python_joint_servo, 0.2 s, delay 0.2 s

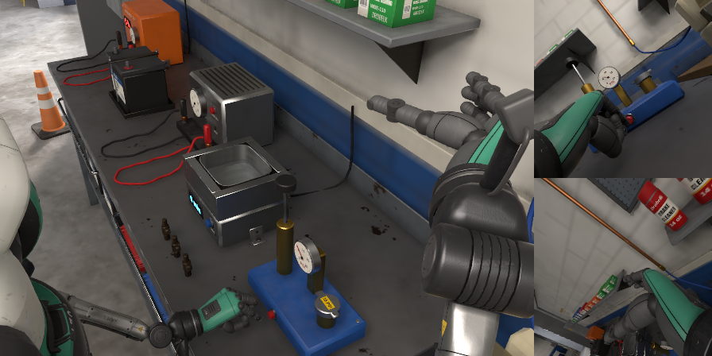R joints 64 55 -19 105 -83 49 -95, 484 -164 1598, 9 99 6, 100 -9 -1, 96, tips 15 -12 123, 21 106 124, 4 106 125, -13 107 122, -28 104 102. L joints -8 31 -34 89 -108 -36 137, 461 184 913, 79 -8 -61, -61 5 -79, 0, tips 21 -44 80, 18 -47 124, 6 -43 74, -10 -40 66, -22 -39 60. Torso joints 446. Camera 121 -490 1814, 39 72 -57, 88 -48 -1
right.servo_j([1.122, 0.959, -0.331, 1.838, -1.445, 0.859, -1.654])
right.gripper.move(0.096)
right.move_thumb(0.015, -0.012, 0.123)
right.move_index(0.021, 0.106, 0.124)
right.move_middle(0.004, 0.106, 0.125)
right.move_ring(-0.013, 0.107, 0.122)
right.move_little(-0.028, 0.104, 0.102)
left.servo_j([-0.147, 0.549, -0.601, 1.556, -1.882, -0.622, 2.384])
left.gripper.move(0.000)
left.move_thumb(0.021, -0.044, 0.080)
left.move_index(0.018, -0.047, 0.124)
left.move_middle(0.006, -0.043, 0.074)
left.move_ring(-0.010, -0.040, 0.066)
left.move_little(-0.022, -0.039, 0.060)
torso.move(0.446)

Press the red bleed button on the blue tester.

left.servo_j([-0.083, 0.525, -0.610, 1.500, -1.877, -0.597, 2.390])
left.move_index(0.017, -0.047, 0.124)
left.move_middle(0.006, -0.044, 0.074)
